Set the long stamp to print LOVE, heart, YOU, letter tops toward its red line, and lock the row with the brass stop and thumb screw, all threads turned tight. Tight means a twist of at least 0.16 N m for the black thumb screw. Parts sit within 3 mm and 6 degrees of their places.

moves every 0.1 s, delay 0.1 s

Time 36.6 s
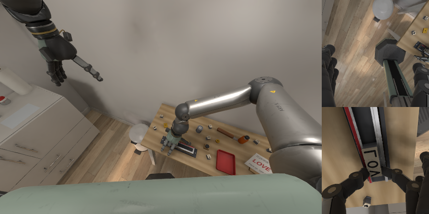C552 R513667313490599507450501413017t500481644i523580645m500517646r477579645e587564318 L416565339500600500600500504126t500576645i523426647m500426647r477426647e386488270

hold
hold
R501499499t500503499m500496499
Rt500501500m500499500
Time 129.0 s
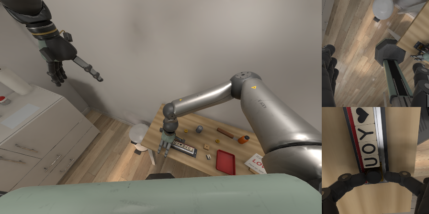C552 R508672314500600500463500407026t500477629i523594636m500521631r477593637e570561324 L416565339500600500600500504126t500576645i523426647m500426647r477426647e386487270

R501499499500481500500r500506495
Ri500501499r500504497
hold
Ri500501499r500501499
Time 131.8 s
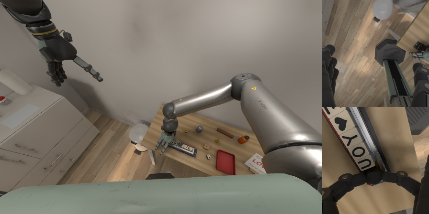C552 R508671314500600500432500427023t500477629i523589640m500518631r477588641e571564323 L416565339500600500600500504126t500576645i523426647m500426647r477426647e386487270

Rt500497500i500509493m500505500
Rt500500499i500506495r500507495
Rt500502500i500504497r500511491
R501497499i500504496
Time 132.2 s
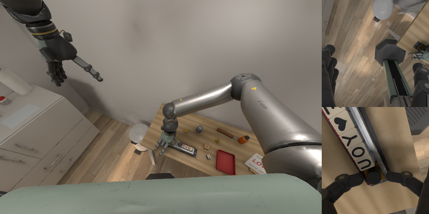C552 R508671314500600500432500427033t500473629i523595636m500524631r477594637e571564323 L416565339500600500600500504126t500576645i523426647m500426647r477426647e386487270

R501485499500499500500
R500471499500495500500
R500457499500486500500i500505496r500503497
R501448499500478500500i500505496r500503497
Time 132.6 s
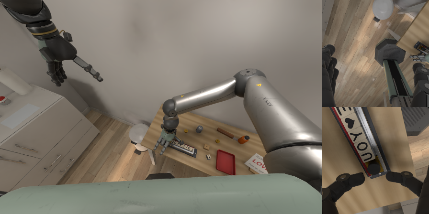C552 R508663314500600500437500423032t500474629i523595636m500524631r477600631e572560323 L416565339500600500600500504126t500576645i523426647m500426647r477426647e386487270

R501454499500479500500i500504497e504464500
R501467499500484500500i500504496r500504497e499469499
R501483499499492500500i500503497e499481499
Ri500503497r500503498
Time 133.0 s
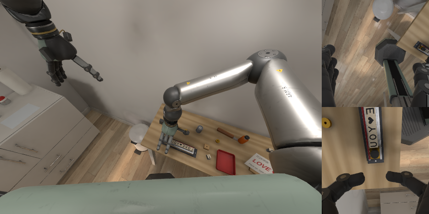C552 R508645314500600501460501408032t500474629i523600632m500524631r477601630e574544324 L416565339500600500600500504126t500576645i523426647m500426647r477426647e386487270

R501500500500500500500
hold
Rr500499501
hold
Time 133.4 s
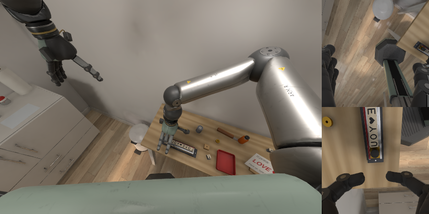C552 R508645314500600500461500408032t500474629i523602629m500524631r477602629e574542323 L416565339500600500600500504126t500576645i523426647m500426647r477426647e386487270

hold
hold
hold
hold
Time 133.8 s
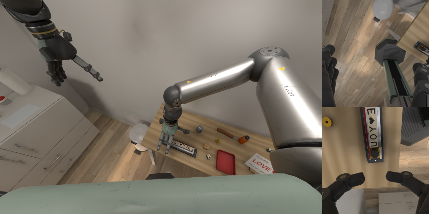C552 R508645314500600500461500408032t500474629i523602629m500524631r477602629e574542324 L416565339500600500600500504126t500576645i523426647m500426647r477426647e386487270

hold
hold
hold
hold
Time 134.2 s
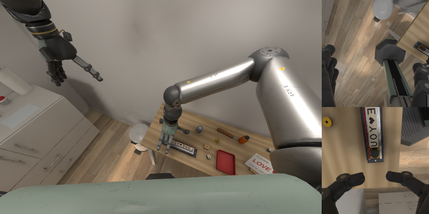C552 R508645314500600500461500408032t500474629i523602629m500524631r477602629e574542324 L416565339500600500600500504126t500576645i523426647m500426647r477426647e386487270

done
